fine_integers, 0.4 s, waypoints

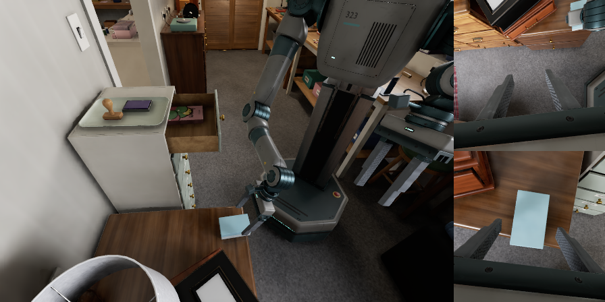R 619 -68 88, 32 -27 -91, -65 -76 0, 105. L 529 217 444, 42 -3 -91, -59 -77 -25, 61. Camera 969 132 833, -56 -46 -69, -65 76 2
61909,-6812,8782,27499,-10047,6061,10518,52851,21707,44424,-27769,10116,-6246,6108

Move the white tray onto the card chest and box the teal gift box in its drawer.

63860,-8586,3277,27532,-10105,6101,9917,52903,21709,44409,-27753,10116,-6241,6108
